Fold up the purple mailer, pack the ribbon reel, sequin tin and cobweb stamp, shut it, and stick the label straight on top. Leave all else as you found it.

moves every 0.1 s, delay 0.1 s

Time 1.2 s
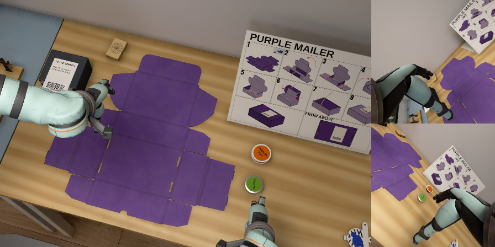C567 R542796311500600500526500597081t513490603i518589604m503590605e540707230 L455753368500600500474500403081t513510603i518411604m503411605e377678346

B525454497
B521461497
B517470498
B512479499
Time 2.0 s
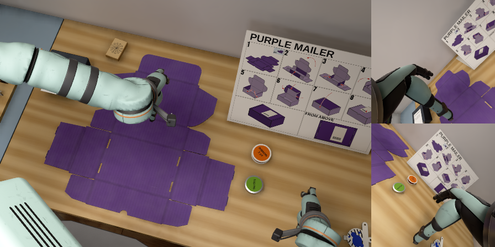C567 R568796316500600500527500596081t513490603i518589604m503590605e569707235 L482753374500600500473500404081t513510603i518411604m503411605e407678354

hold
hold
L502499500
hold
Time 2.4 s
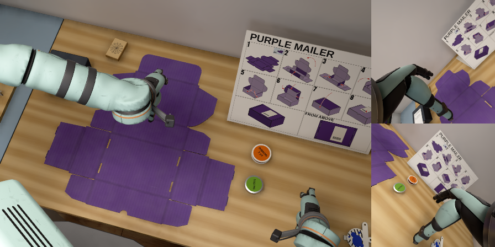C567 R568796316500600500527500596081t513490603i518589604m503590605e569707235 L483753373500600500473500404081t513510603i518411604m503411605e407678354

hold
hold
hold
L499500498498499499500
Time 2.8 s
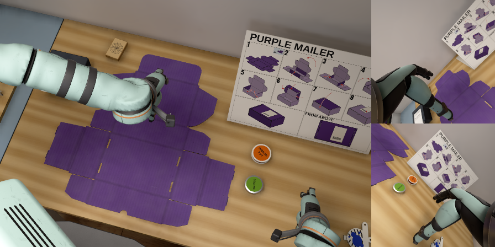C567 R568796316500600500527500596081t513490603i518589604m503590605e569707235 L482753373500600500473500404081t513510603i518411604m503411605e407678354

L500503496495496497500e501501500
L500505494492493495500e501499499
L499506490488489494500e500500500
L499507488485486492500e499501501
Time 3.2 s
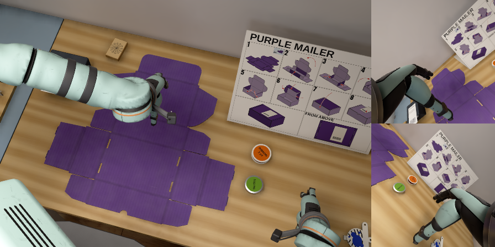C567 R569796316500600500527500596081t513490603i518589604m503590605e569707235 L483756370507599487483489402081t513510603i518411604m503410605e407678354

L501507486482482490500e499503502
L503506484478478488500e498503502
L506505484475474486500e498502502
L509502485473469485500e498502502
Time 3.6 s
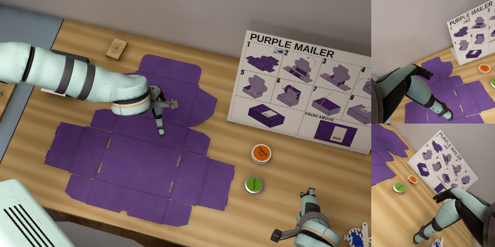C567 R568796316500600500527500596081t513490603i518589604m503590605e569707235 L486759363533587463511458410081t513510603i518411604m503410605e406679355

L511499487470465485500e498502502
L513496490468460484500e496502502
L516491496466455484500e497503502
L517488504463452485500e497504503
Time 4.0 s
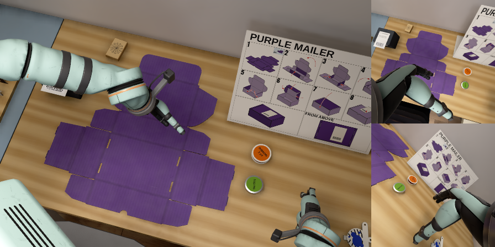C567 R568796316500600500527500596081t513490603i518589604m503590605e569707235 L494756359576554463538418458081t513510603i518411604m503410605e405679355

L516486513461448485500e495503503
L514485522460445485500e496503503
L510486531459442486500e496504503
L504488539458440486500e495505504
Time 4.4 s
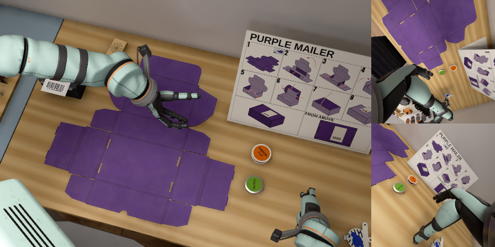C567 R568796316500600500527500596081t513490603i518589604m503590605e569707235 L502750370595526516517411543081t513510603i518411604m503410605e403680356

L497491545457439485500e495504503
L489495548456438485500
L481501549457438485500
L474505548459439484500
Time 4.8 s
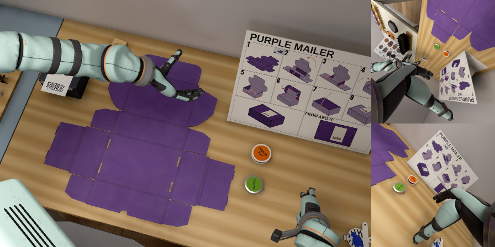C567 R568796316500600500527500596081t513490603i518589604m503590605e569707236 L498749391563537569450452572081t513510603i518411604m503410605e401682357

L467509544460439484500
L462513538462440484500e496502502
L459515531465442484500
L458517524468444485500
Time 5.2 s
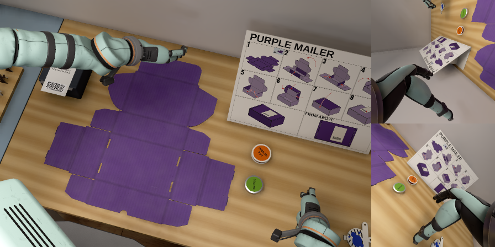C567 R568796316500600500527500596081t513490603i518589604m503590605e569707235 L482755410507574567400501509081t513510603i518411604m503410605e399682358

L459517517471447487500
L460517510474450488500
L463515504477453489500e499500500
L467514500480457491500
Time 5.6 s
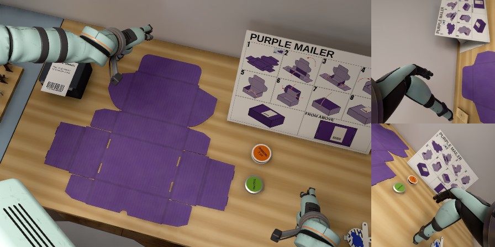C567 R568796316500600500527500596081t513490603i518589604m503590605e569707235 L464764415487596524427507432081t513510603i518411604m503410605e397684359

L471512497483462493500
L475510495485466495500
L480508494488472496500
L484506494491477497500
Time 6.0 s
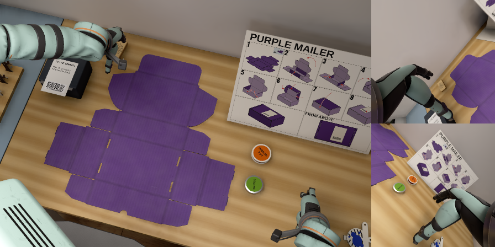C567 R568796316500600500527500596081t513490603i518589604m503590605e569707235 L452770413493599492475491404081t513510603i518411604m503410605e396684360

L488504494492482498500
L491502495495488498500
L494501497497494499500
hold
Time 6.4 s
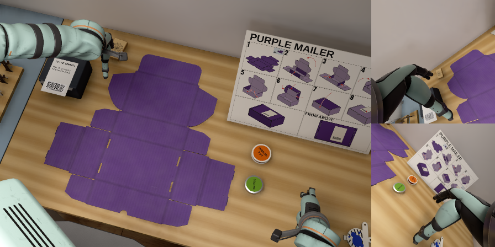C567 R568796316500600500527500596081t513490603i518589604m503590605e569707235 L448772411500598481499481402081t513510603i518411604m503410605e395684360

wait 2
L499498499
hold
L498497498
hold
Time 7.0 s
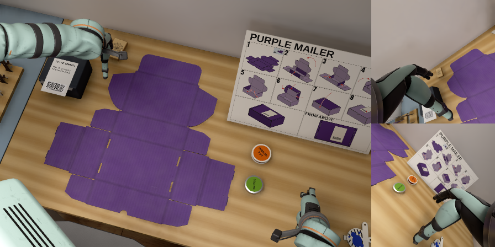C567 R568796316500600500527500596081t513490603i518589604m503590605e569707235 L448772411500598481499481402081t513510603i518411604m503410605e395684360

L498498499
hold
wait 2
R498498500
R496499502501500500500
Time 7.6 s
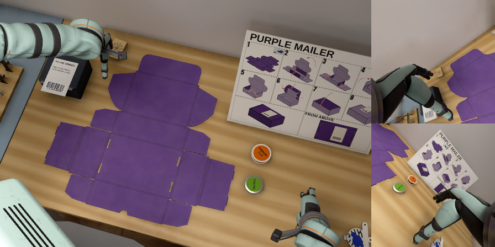C567 R568796316500600500527500596081t513490603i518589604m503590605e569707235 L448772410500598481499481402081t513510603i518411604m503410605e395684360

R493499505502499501500
R490500509503498502500e502513501
R486501513504498502500e503516502
R480501518505496503500e503524504
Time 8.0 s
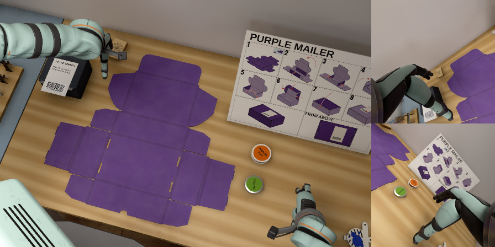C567 R565797320498600503525498597081t513490603i518589604m503590605e569711235 L448772410500598481499481402081t513510603i518411604m503410605e395684360

R473501523506494503500e504527508
R466501528506493503500e504529515 Le500501500
R458499534506490504500e503532523
R449495538507487504500e502531531
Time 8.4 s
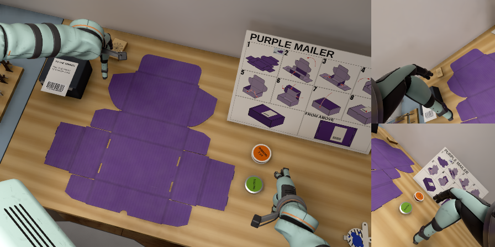C567 R552798332492599511516491598081t513490603i518589604m503590605e571723239 L448772410500598481499481402081t513510603i518411604m503410605e395684360

R441492540508484503500e501529537
R433487540508481501500e499525546
R426482538508479499500e496518554
R422478534508476497500e492510561
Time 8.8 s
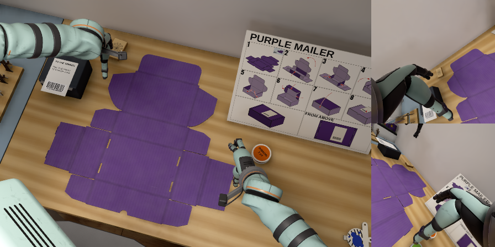C567 R521793352485597519486479597081t513490603i518589604m503590605e571737262 L448772411500598481499481402081t513510603i518411604m503410605e395684360

R420475527508474494500e488502564
R422475518508474492500e484492565
R426475511509474489500e481482563
R433477504509474487500e477476559
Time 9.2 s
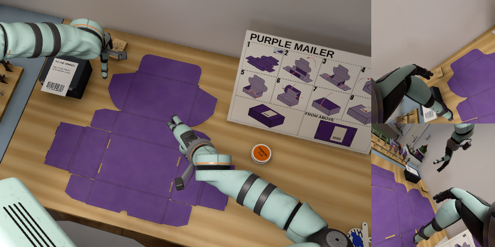C567 R491785361488596525452472583081t513490603i518589604m503590605e566737283 L448772411500598481499481402081t513510603i518411604m503410605e395684360

R441480498509475485500e474470554
R451485494509477483500e472466547
R461488492509480483500e472464539
R470490492509483484500e471464532
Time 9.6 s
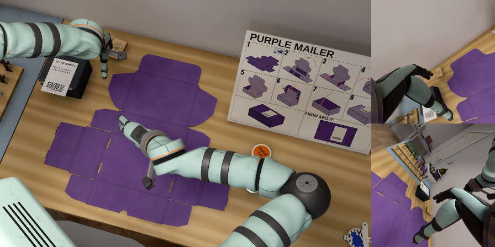C567 R467777361501593537420479555081t513490603i518589604m503590605e555725308 L448772411500598481499481402081t513510603i518411604m503410605e395684360

R478493493508485485500e473467525
R485495494506487486500e477472518
R490496495505490488500e481477513 L500498499
R494496496504494492500e484480509
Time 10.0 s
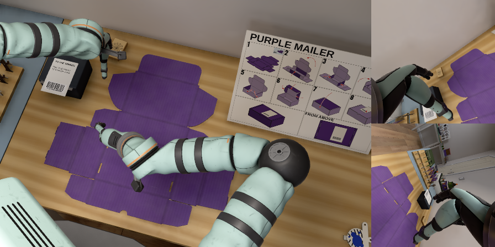C567 R458775359513586550406495533081t513490603i518589604m503590605e541708320 L447772411500598481499481402081t513510603i518411604m503410605e395684360

R496497497503496495500
hold
hold
hold
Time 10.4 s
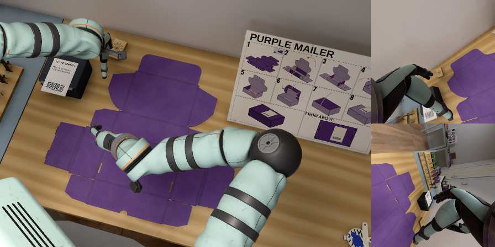C567 R457774359515584553404498530081t513490603i518589604m503590605e539705322 L448772411500598481499481402081t513510603i518411604m503410605e395684360

hold
hold
R500498498
hold
R499498499
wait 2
L499499499
R500503499e502509500 L499503499
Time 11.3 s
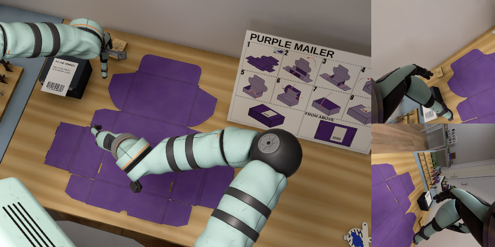C567 R457774359515584552405498530081t513490603i518589604m503590605e539705321 L448772411500598481499481402081t513510603i518411604m503410605e395684360

R500508499e505520500 L500508499e496515505
R500514499e506529501 L500514499e492524508
R500519499e506534502 L500519499e492528508
R500523500499500500500e506538503 L500524499e493531509
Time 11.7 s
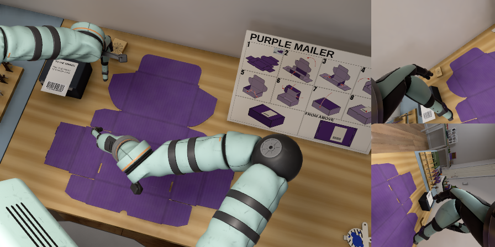C567 R457778358515584552405498530081t513490603i518589604m503590605e540713322 L447776411500598481499481402081t513510603i518411604m503410605e393690361

R500525500e505540503 L499525499e494532509
R499523499e504537504 L499523499500500500500e495529508
R499521498e504534504 L500521499e496528508
R499518498e504530504 L500518498e496525507
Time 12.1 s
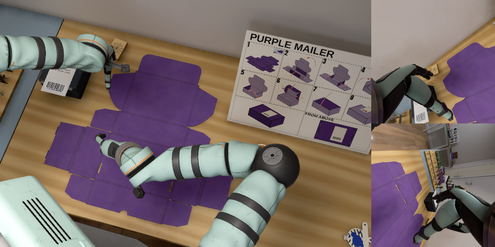C567 R457790359515585551405499530081t513490603i518589604m503590605e543730323 L447788411500598480499480402081t513510603i518411604m503410605e390702365

R500518499e503528504 L499517498e497523507
R500518499e503527504 L500517499e497523507
R500516499e503526505 L500517499499500500500e498523507
R500518499e503530505 L499519499e497525508
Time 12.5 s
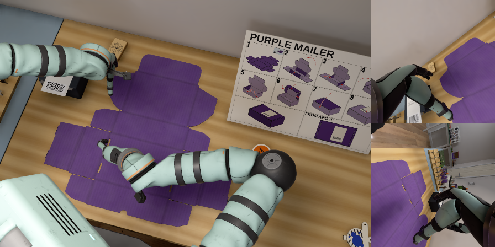C567 R457800359515584551404499530081t513490603i518589604m503590605e544746326 L448798411500598480499480402081t513510603i518411604m503410605e388715369

R500520499e503531506 L499520499e496526508
R499520499e502531506 L500519499e497525508
R499516499e502528506 L500516499e497523508
R500515499e502527506 L500515498e497522507
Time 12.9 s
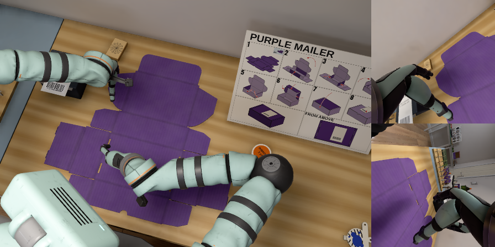C567 R457808359515585551404499530081t513490603i518589604m503590605e545756328 L447807411500598480499480402081t513510603i518411604m503410605e386723371

R500517498e502530507 L499516498e496524508
R500518499e502533507 L499517499e495527509
R499515499e501532508 L500514499e495526509
R499510499501500500500e501526508 L500509499501500500500e495521507
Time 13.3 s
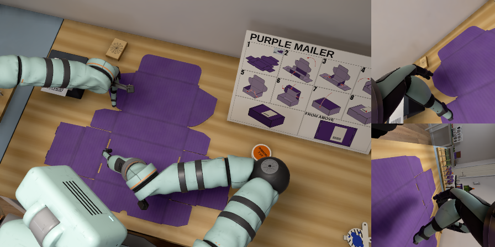C567 R457816358515585551404499530081t513490603i518589604m503590605e546770331 L447815411500598480499480402081t513510603i518411604m503410605e383733375

Re501518504 L499503498e496515505
L499498497e498509503
Le500503501
L500500498
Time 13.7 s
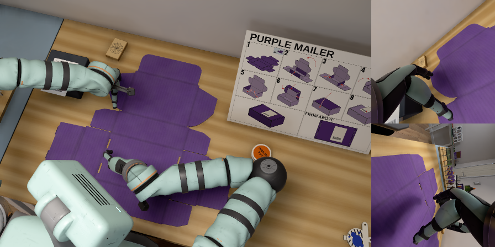C567 R457819359515584552404498530081t513490603i518589604m503590605e546777333 L447817411500598481499481402081t513510603i518411604m503410605e380739377

R500500499
hold
hold
Li499500500m500510501
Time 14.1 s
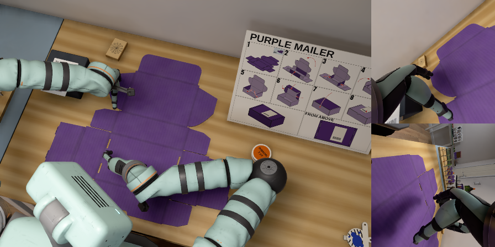C567 R457819358515584552404498530081t513490603i518589604m503590605e546777333 L447817411500598481499481402081t513510603i518411604m503410605e381739377

Li497500500m500537490
Li496500500m501550470
Li496500500m502538462
Lm502518469
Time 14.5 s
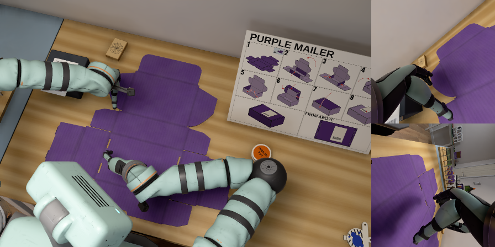C567 R457819358515584552404498530081t513490603i518589604m503590605e546777333 L447817410500598481499481402070t513510603i515411604m504445596e381739377

hold
Lm500502494
Lm500501496
R499507498 L501501502t500495501i500505501
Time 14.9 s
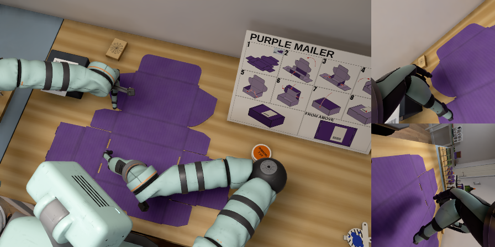C567 R457819358515584552404498530081t513490603i518589604m503590605e546778333 L447817411500598481499481402060t513511603i513412604m505463565e381739377

R499522498 L503505510t500491500i500510496
R499531499 L505508516t500489496i500512492
R499529499 L505509517t500487489i500510489
R500522499501500499500 L505509517t500488487i500507488
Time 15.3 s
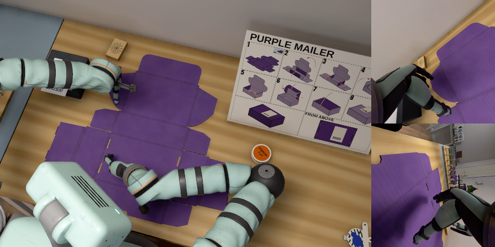C567 R457828358515584552405498530081t513490603i518589604m503590605e546785331 L449819415500598480499480402046t513502604i513424603m505464563e383742378

R500514499 L505509517t500490497i500505499m500500499
R500508500 L504509517t500501499i500500499m500499500
L505510517t500499498i500500499m500499500
L505511518t500492498i501510496m500500499
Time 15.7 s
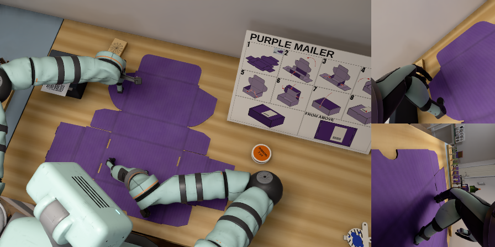C567 R457834358515583553404498529081t511489603i515590604m503590605e546791329 L451824423499598480499480402031t513490595i513430595m505463562e387747379

Rt504500500 L505510518t500501498i500499498m500501500
Ri504498501 L504510514t500499498i500499500
R500504502499501499500t505501501 L502511509t500503497i500496499m500500501
Ri505498501 L501511506t500501498i500499499
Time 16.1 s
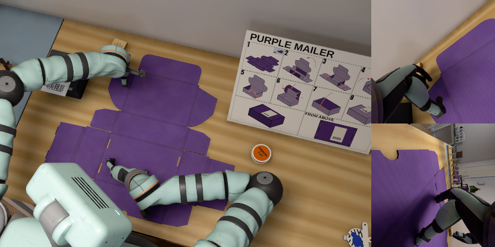C567 R457834358515583553404498529081t510489603i514590604m503590605e546791329 L453829430499598480499480402029t513489593i513432592m505464562e392754380

Rt506501501 L501511504
Ri505498501 L500508502
Rt507502501i506497501 L499503501
hold
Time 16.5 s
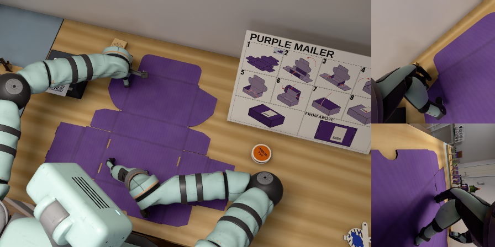C567 R457834358514584553405497530081t510489603i515590604m503590605e546791329 L454834432500598481499481402030t513490591i513431591m505463563e394758381

Rt507502501i506497501
Rt507502501i507496502
hold
Rt508503501i507496502
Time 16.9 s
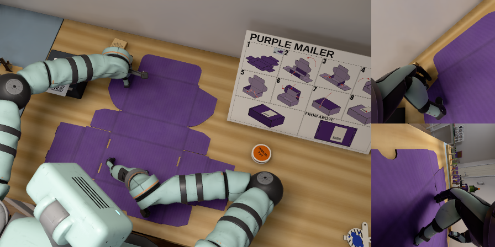C567 R457834358514584553405497530081t511489603i516590604m503590605e546791329 L454834432500598481499481402030t513490591i513431591m505463563e394758381

L500500501
Ri507496501
R500506500
hold
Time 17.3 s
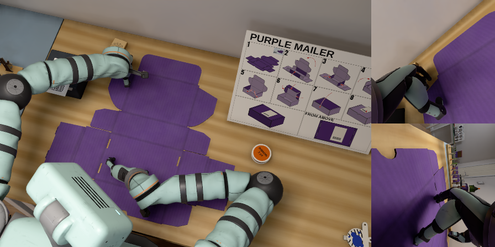C567 R457834358514584553405497530081t512488603i517590604m503590605e546791329 L454834433500598481499481402030t513490591i513431591m505463563e395759381

R500506500t508504502i507495502
hold
Rt509504501i508494502
Rt509504501
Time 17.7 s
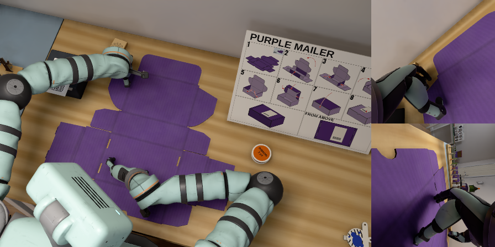C567 R457834358514584553405497530081t512489603i517590604m503590605e546791329 L454834433500598481499481402030t513490591i513431591m505463563e395759381

Ri508494502
L499502498501499500500
R500507500t509505502i507493502 L498505496502499500500
L498504494
Rt509506501 L499501492
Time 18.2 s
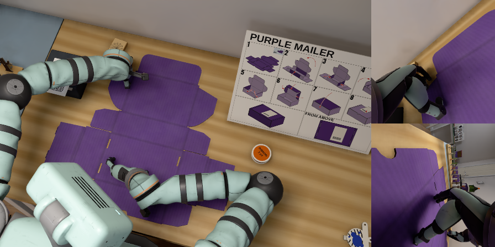C567 R457834359514583553405497530081t512488603i517590604m503590605e546791329 L454836432500598482500482402030t513490591i513431591m505463563e394759381

Ri507492502 L499499492
Ri507490502 L499499492
Rt510507502i507489503 L499500494i500504500
Rt510507502i507487504 Li500506500
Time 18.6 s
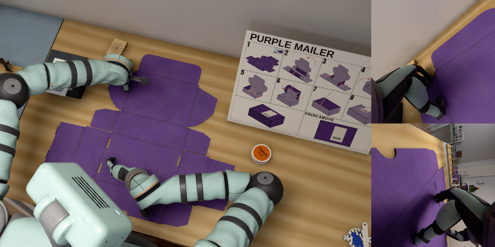C567 R457834359515583553405497530081t512489603i518591603m503590605e546791329 L454836429500599483500483401033t513490591i513426591m505463563e393757381

Rt510508502i506485504 Li500508500
Rt510507501i506484504 Li500509500
Rt510506501i506483504 Li500510500
Li501512500
Rt509505500
Li501513499
Rt510504500 Li501514499
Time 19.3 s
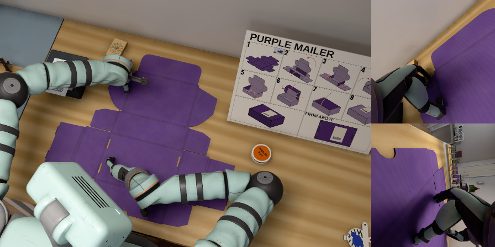C567 R457834359514583553405497530081t513489603i518590604m503590605e546791329 L454836429500599483500483401033t513490591i513426592m505463563e393757381

Li501514498
Rt508504501 Li501515498
Rt506505501 Li501515498
Rt505505501 Li502515498
Rt504505501 Li502516497
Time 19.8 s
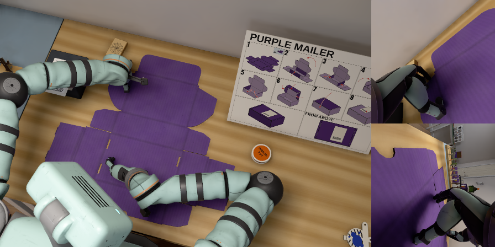C567 R457833358513584553405497529081t513489602i518589604m503590605e546791329 L454836429500599483500483401032t513490591i512428592m505463563e393757381

Rt503505501 L500499495
Rt505505501 L500496495i502516497
Rt503505500 L500493495i502517496
Rt504504500 L501491495499500500500
Rt505504501 L501489495497500500500i502518496
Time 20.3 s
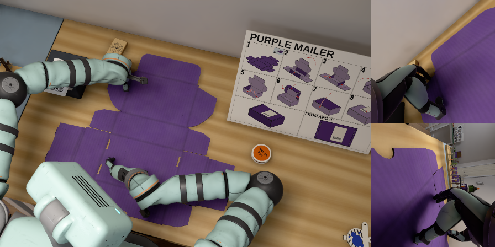C567 R457833358514584553405497530081t512491602i519589604m503590605e546791329 L453834429500599483500483401032t513490591i512429592m505463563e392756381

Rt506504501i505485503 L500488494495501500500i502518495
Rt505504501 L500485493493501500500e501493499
Ri504485503 L500482492491500500500
L499480491489500500500i503519495
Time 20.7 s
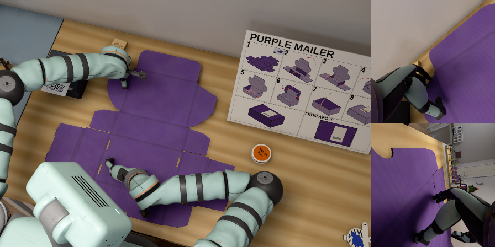C567 R456833358513584553405496530081t512490602i519588604m503590605e546791329 L453828428500597477499477403031t513490591i512429592m505463563e392753380

L499480490487500500500i503519495
Ri503485503 L499479487485500500500
L499480486484501500500
L499486492489501500500i500501500
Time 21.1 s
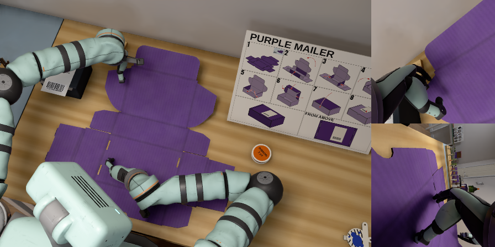C567 R456833358513584553405497530081t513491602i519588604m503590605e546791329 L452819425500592460500460408026t513490591i514439589m505463563e392750380

L499493497i498488504
L498491495493500500500i498486504
Ri503485503 L497485491489500500500
L501493503496500500500
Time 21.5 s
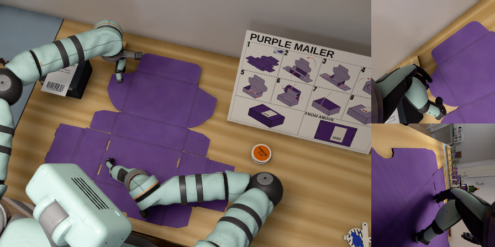C567 R456833358514584553405497530081t512491602i519589604m503590605e546791329 L452813420500584446500446416029t513490591i513434591m505463563e393749380

L505506519506500500500i500498500
L505513521512500500500
L504514514516500500500
Ri502485503 L502512508518500500500
